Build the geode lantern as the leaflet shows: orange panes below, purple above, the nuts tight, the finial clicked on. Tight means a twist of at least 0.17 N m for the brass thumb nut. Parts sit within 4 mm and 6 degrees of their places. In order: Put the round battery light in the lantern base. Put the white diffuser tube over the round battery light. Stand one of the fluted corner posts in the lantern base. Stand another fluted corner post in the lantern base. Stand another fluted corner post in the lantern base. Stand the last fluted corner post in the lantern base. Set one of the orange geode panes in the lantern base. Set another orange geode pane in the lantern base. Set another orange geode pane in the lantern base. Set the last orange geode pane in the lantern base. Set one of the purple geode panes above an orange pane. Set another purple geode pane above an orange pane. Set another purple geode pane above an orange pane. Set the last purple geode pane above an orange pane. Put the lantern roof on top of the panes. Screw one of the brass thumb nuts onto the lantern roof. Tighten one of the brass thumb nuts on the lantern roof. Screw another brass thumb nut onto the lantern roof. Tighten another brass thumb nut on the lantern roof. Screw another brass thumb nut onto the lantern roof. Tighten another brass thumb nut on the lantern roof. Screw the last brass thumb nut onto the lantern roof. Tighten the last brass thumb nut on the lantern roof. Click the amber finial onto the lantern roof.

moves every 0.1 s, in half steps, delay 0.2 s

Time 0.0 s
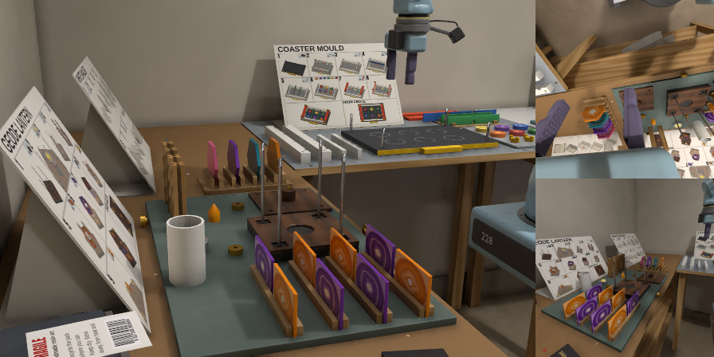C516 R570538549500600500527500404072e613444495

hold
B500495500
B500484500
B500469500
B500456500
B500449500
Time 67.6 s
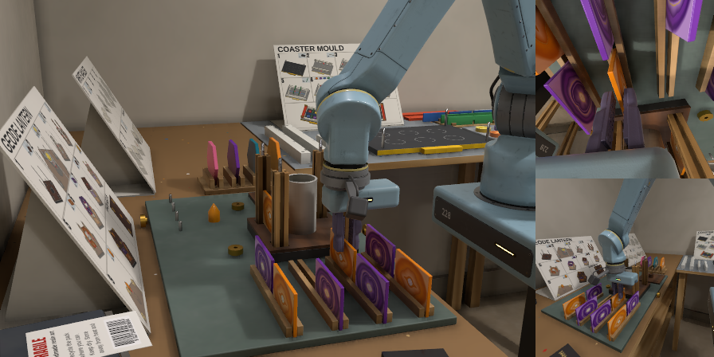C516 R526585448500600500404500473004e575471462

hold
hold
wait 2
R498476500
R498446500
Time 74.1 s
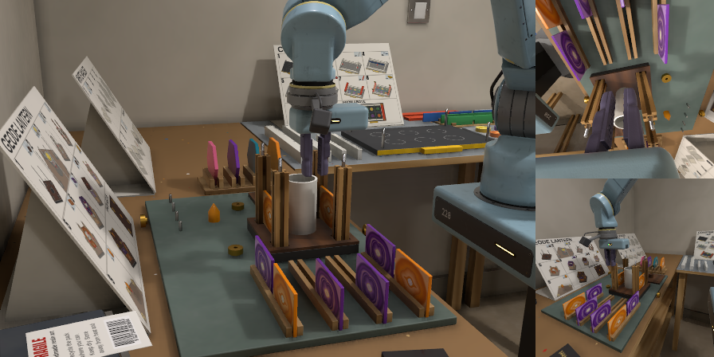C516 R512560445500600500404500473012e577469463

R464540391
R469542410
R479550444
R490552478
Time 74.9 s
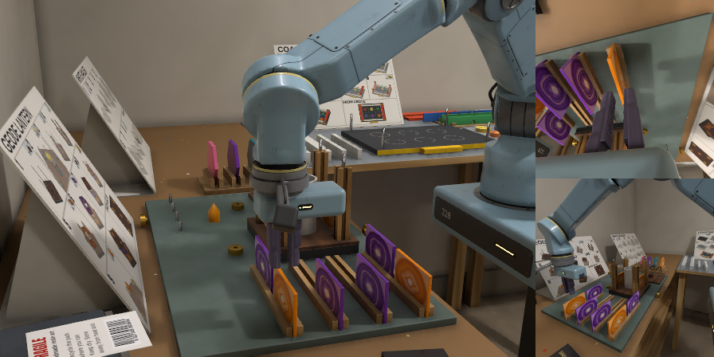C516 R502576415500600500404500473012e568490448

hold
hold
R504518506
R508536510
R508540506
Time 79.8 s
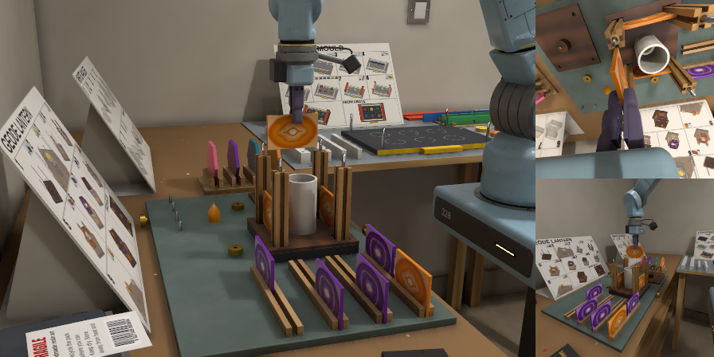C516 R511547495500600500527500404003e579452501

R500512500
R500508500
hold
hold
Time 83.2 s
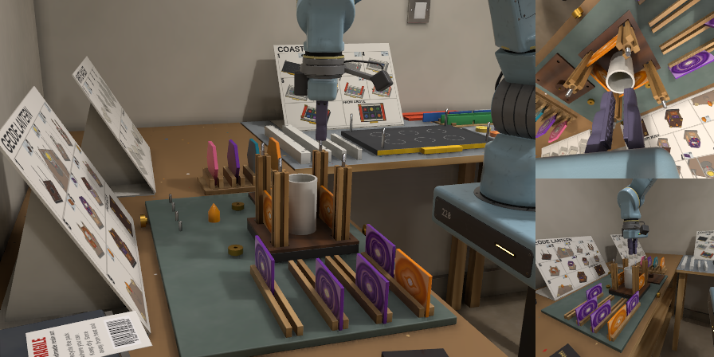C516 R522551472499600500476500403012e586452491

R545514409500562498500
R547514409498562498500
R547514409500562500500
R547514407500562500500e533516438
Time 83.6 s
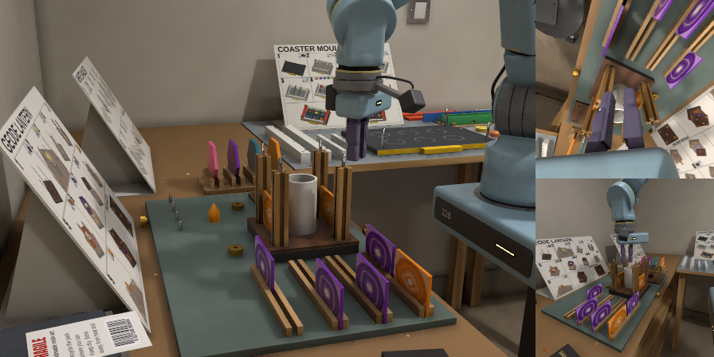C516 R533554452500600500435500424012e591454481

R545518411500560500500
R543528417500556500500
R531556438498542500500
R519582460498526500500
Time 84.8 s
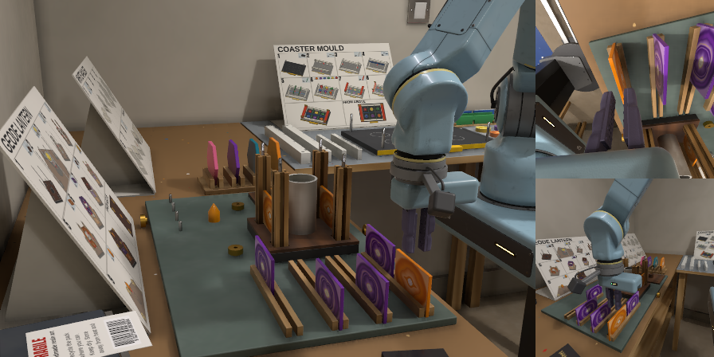C516 R546576427500600500404500472012e595467456

R504518504
R506538506500502500500
R506542504
R504534502
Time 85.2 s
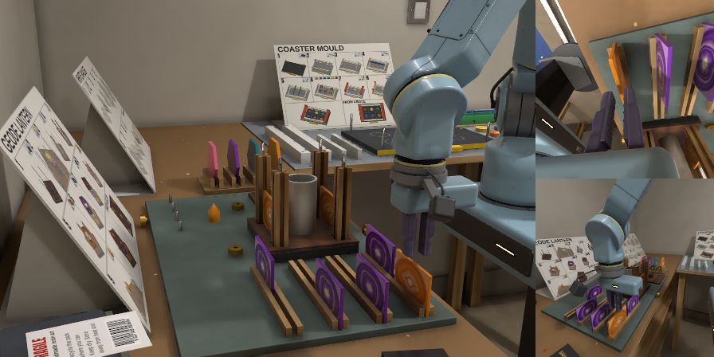C516 R547580428500600500404500473012e593468454

R502520502
hold
hold
hold
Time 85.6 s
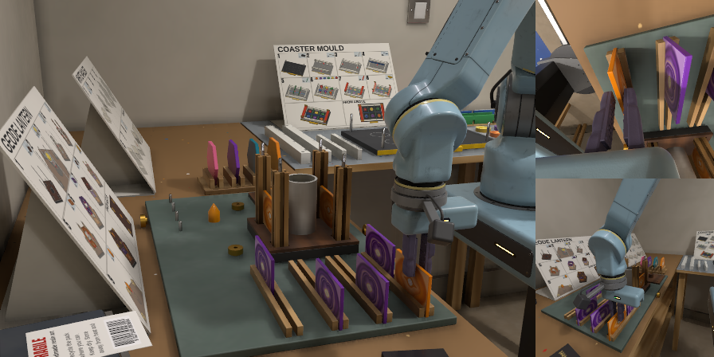C516 R547585428500600500404500473012e591470452

R500500500500500500488
hold
hold
hold
hold
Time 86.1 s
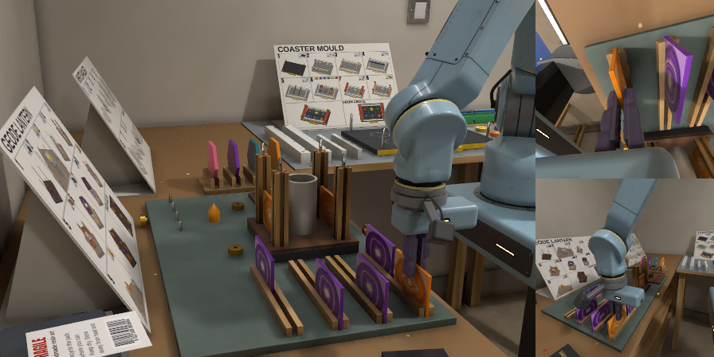C516 R547585428500600500404500473004e591470453

hold
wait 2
R500472500
R500442500
R500414498
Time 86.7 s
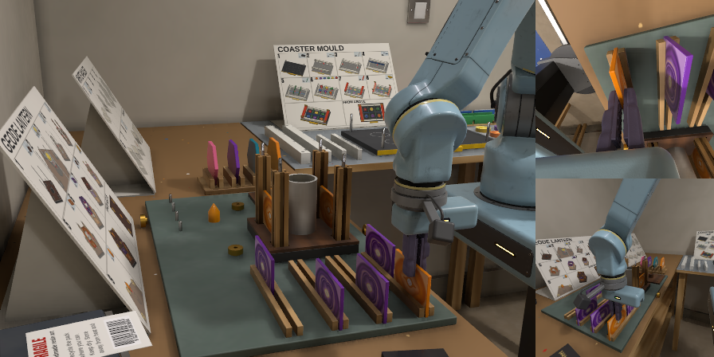C516 R547585428500600500404500473003e592469454

R498398502500496500500
R490396514500484500500
R480406528500470500500
R469432544500454500500
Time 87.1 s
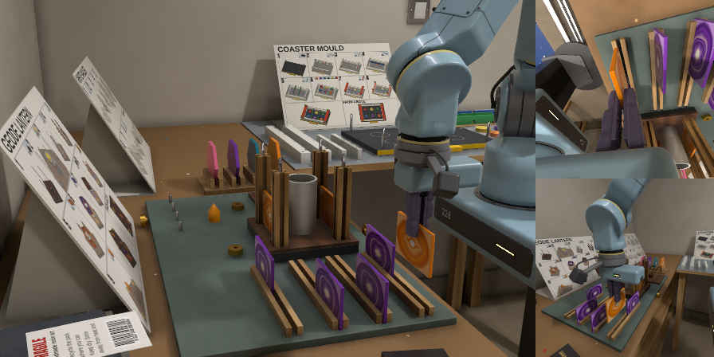C516 R547565429500600499405500470003e599459464

R461454555500440500500
R455466563502432500500
R455468563502430500500
R455468563500430500500
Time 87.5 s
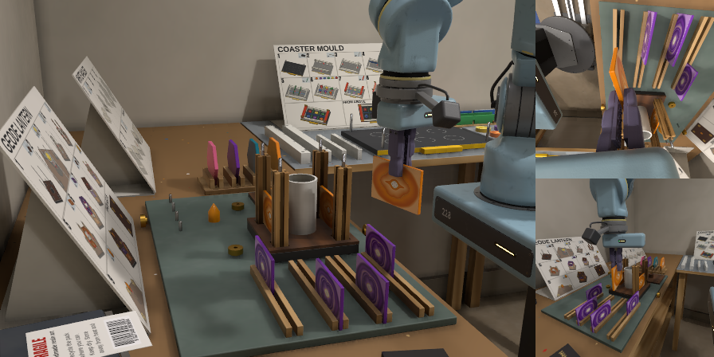C516 R539551439500600499423499436003e596454477

R455468563500430500500
R455470563500430500500
R455468563500430500500
R457470561500432500500
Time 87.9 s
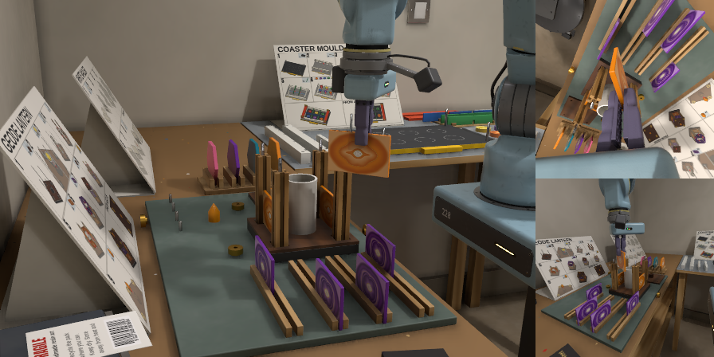C516 R529544453500600500467500406003e591451487

R459474557500436500500
R467496546500450502500
R478520532500466502500
R490542516502480500500
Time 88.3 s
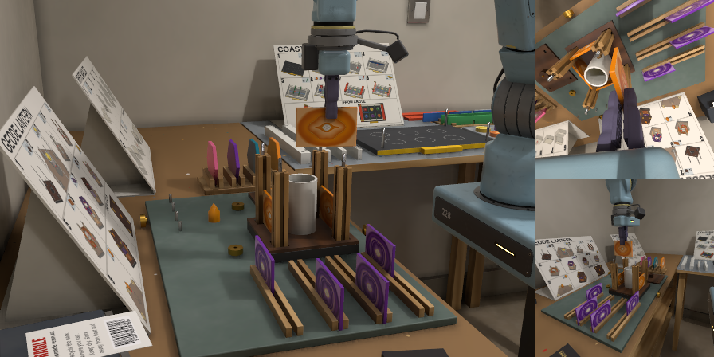C516 R520538466500600500515500401003e587451493

R496548506
R500532500500500500500
hold
hold
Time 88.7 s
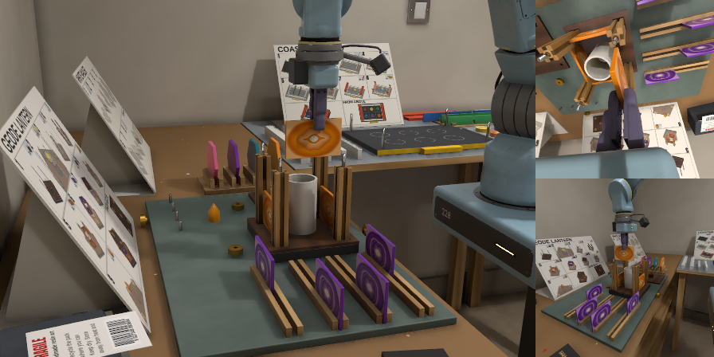C516 R518547469500600500527500404003e583453492

R500500500
R500502500
R500508500
R500512500
R500514500
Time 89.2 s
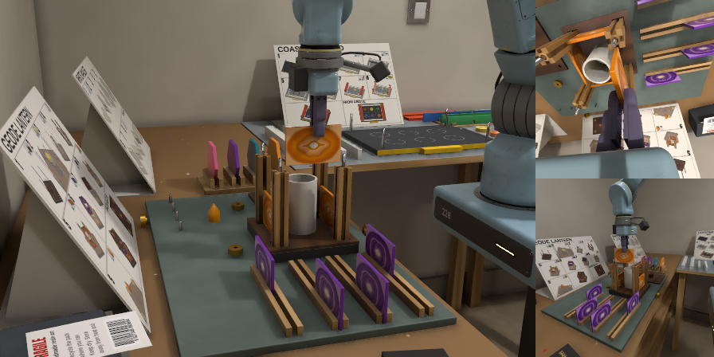C516 R518547469499600500527500404003e582453492

R500514500
hold
hold
hold
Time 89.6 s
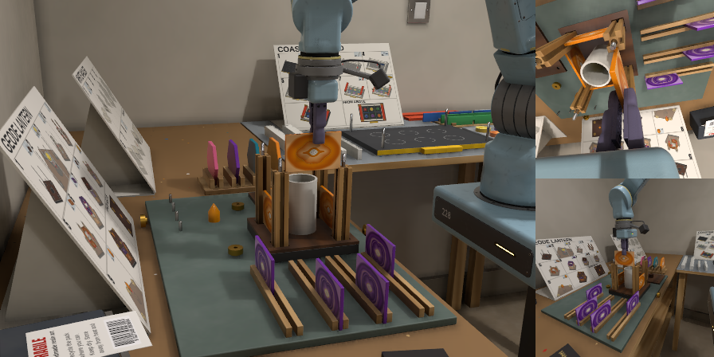C516 R518550469500600500527500404003e581454491

R500528500
R500558500
R498576500e466524471
R500580500
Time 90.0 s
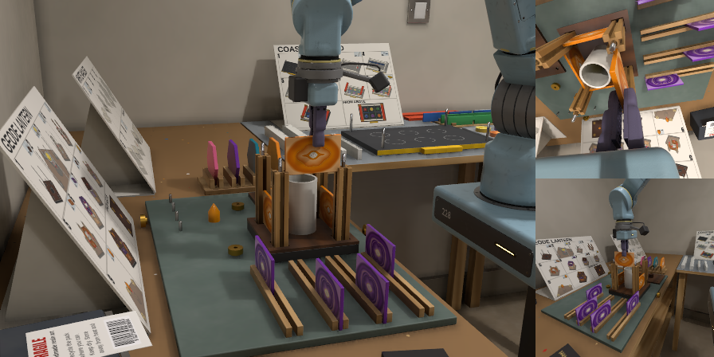C516 R518554469500600500527500404003e578455489

R502580500
R500576502
R500558500
R500536500
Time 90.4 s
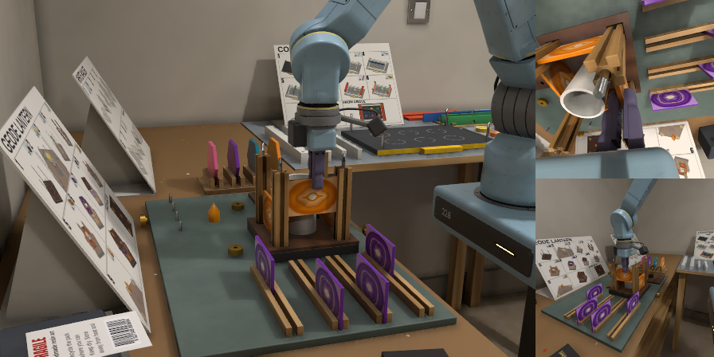C516 R517572469500600500527500404003e569462483

R500516500
R500504500
hold
hold
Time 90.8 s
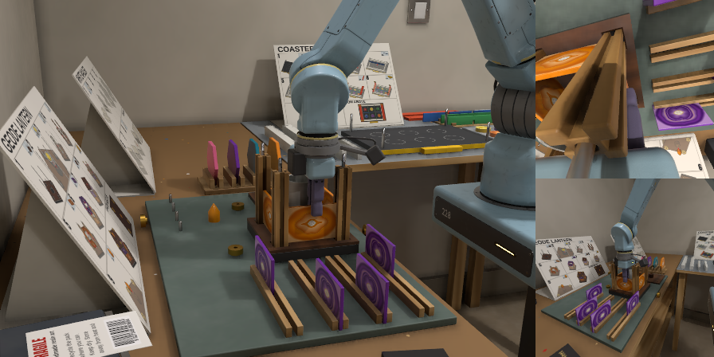C516 R517579469500600500527500404003e566464482

R500500500500500500514
R500500500500500500506
hold
hold
hold
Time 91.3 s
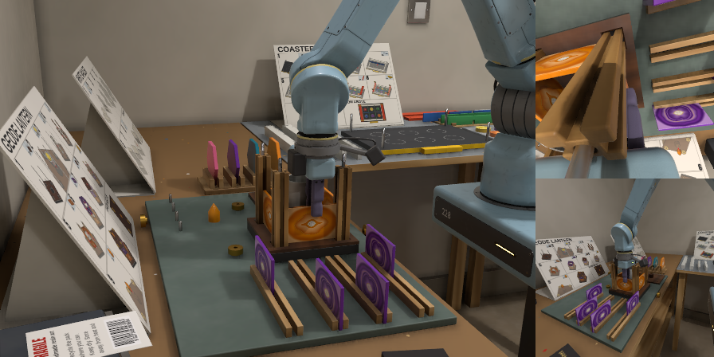C516 R517579469500600500527500404012e566464482

hold
R500472498
R502440496
R502408498
R498390498
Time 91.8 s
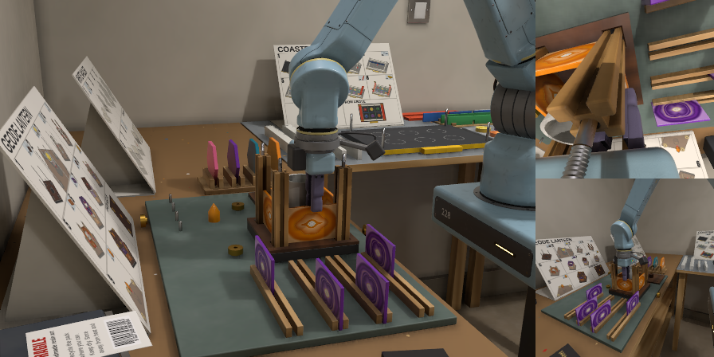C516 R518573469500600500527500404012e570461484

R496390496500506500500
R492408490500518500500
R480456476500538500500
R471500462500556498500
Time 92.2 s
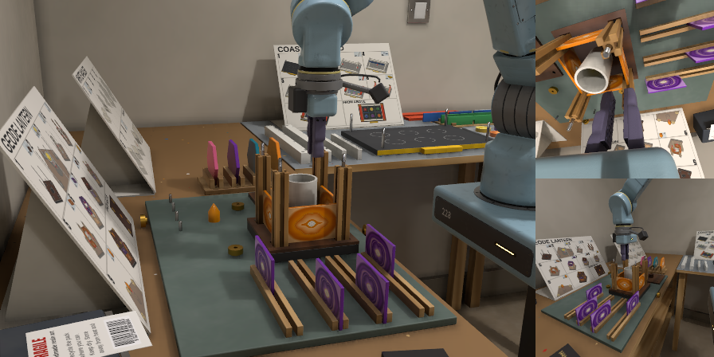C516 R517550468499600500521500402012e581454489

R463532453500570498500
R461546449500578500500
R461552449500580500500
R459552447500582500500
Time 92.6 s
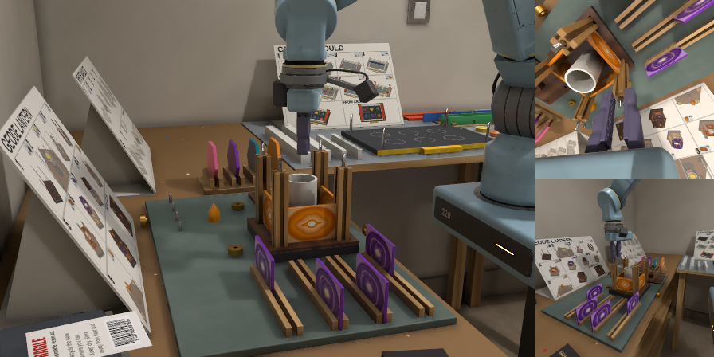C516 R510554458500600500471500404012e576461479

R459550447500582500500
R461550449500580502500e475564430
R461548451500576502500e479566434
R465544457498566500500e479562446
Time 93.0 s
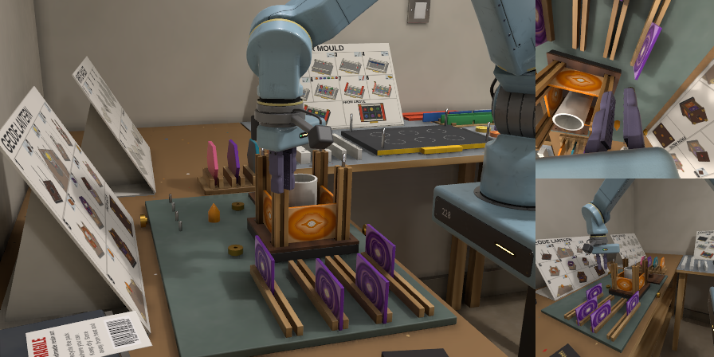C516 R501566447500600500421500439012e569474463

R476544472498546500500e483550464
R488540486500524502500e486532480
R496524496500510502500e492516490
hold
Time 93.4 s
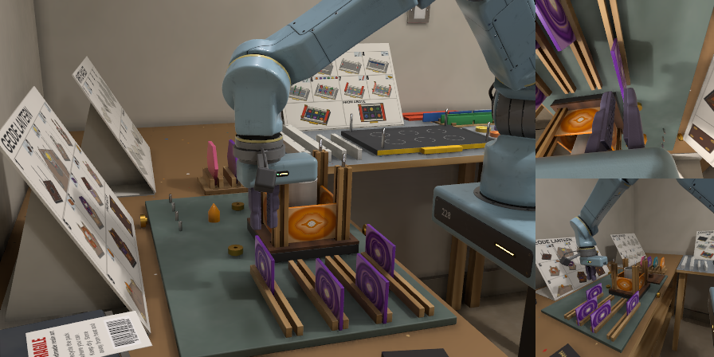C516 R496575440500600500404500472012e565485454

R500500500
hold
R500504500
R506518504
R510534506
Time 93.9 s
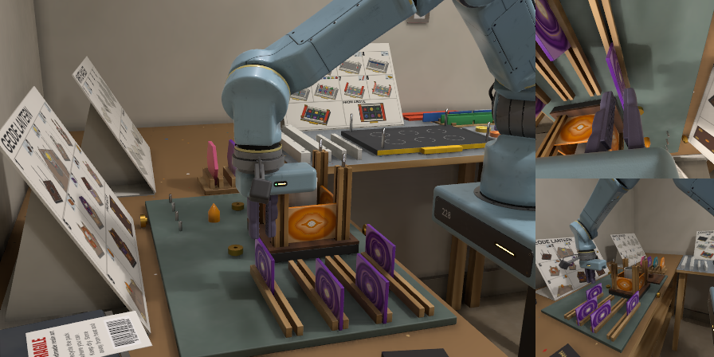C516 R495576440499600500404499473012e565486454

R508540504
R504536502
R502522502
hold
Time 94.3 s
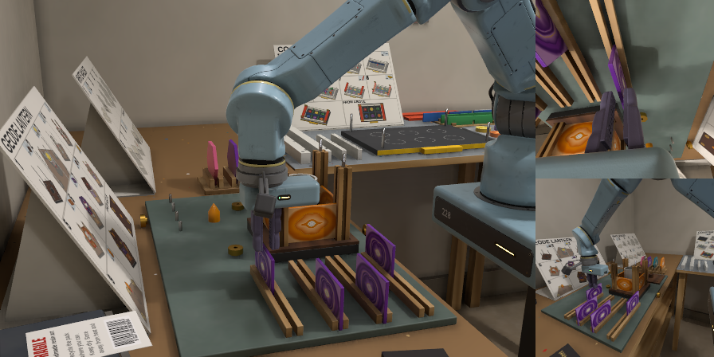C516 R497583441499600500404499473012e564488452

hold
R500498500500500500488
hold
hold
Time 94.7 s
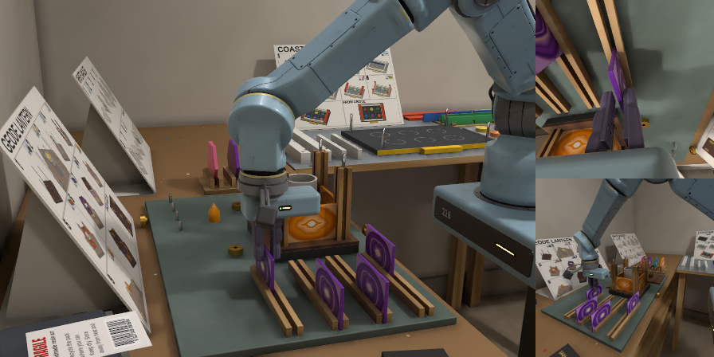C516 R497585441499600500404499473012e564489452

hold
hold
hold
hold
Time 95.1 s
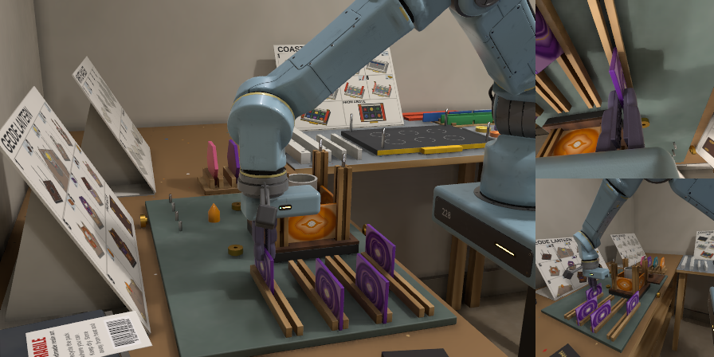C516 R497585441500600500404500473003e564488452

hold
R500470500
R500436500
R500404498
R500388500
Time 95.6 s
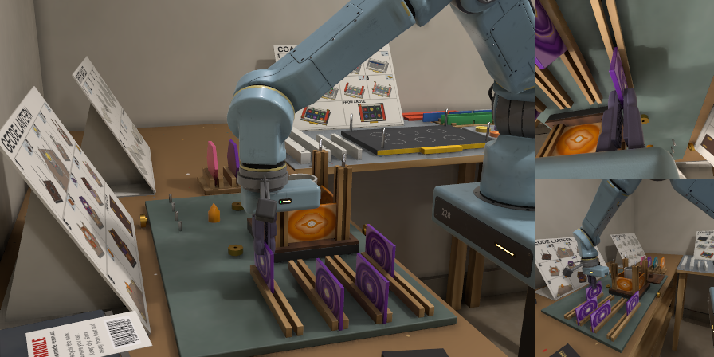C516 R497578441499600500404499473003e566485454

R500380512
R502384530
R505404564
R511428598
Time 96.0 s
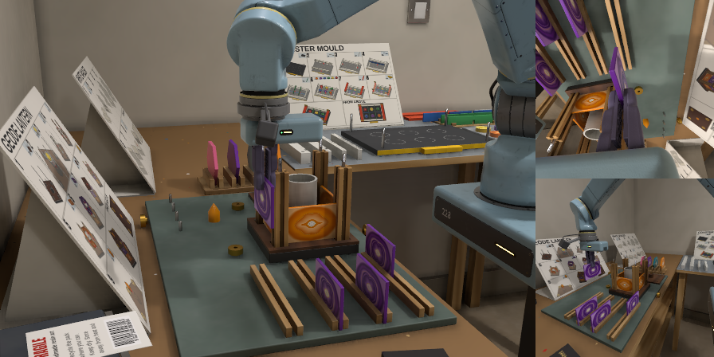C516 R497553444499600500404499473003e572473461

R510444618
R510458616
R509482596
R507508572
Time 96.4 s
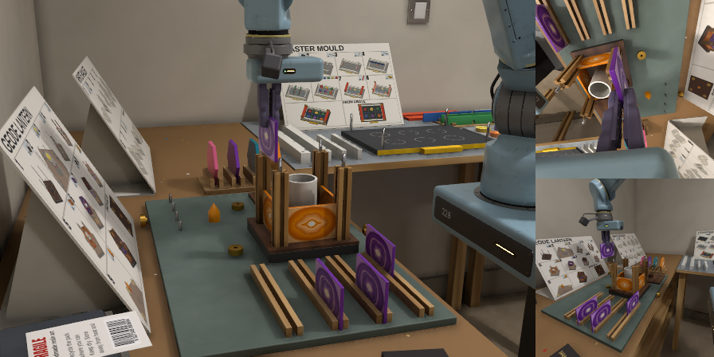C516 R499540467499600500404499473003e576462475

R503536538
R500550514
R500536502
hold
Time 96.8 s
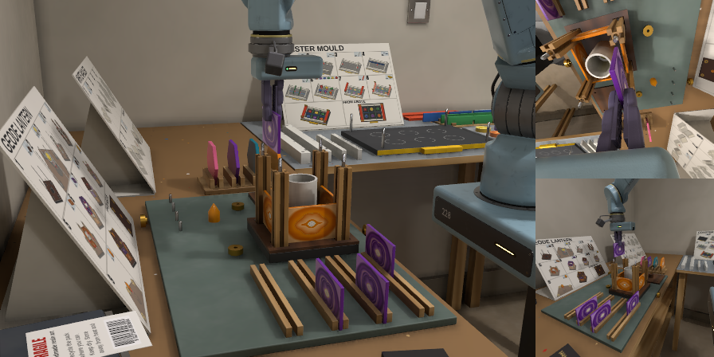C516 R500546477499600500404499473003e574462478

R500500500
hold
hold
hold
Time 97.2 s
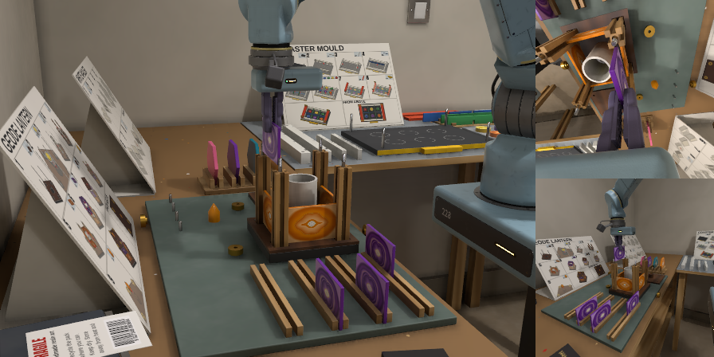C516 R500547477499600500404499473003e574462478

R500506500
R500512500
R502516500
R502514500
hold
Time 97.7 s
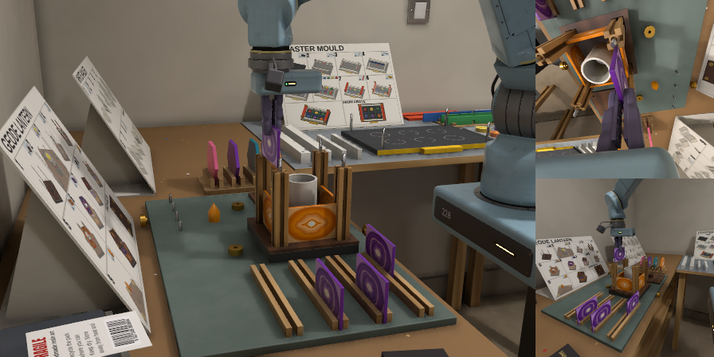C516 R500549477499600500404499473003e573463477

hold
hold
R500522500
R500544500
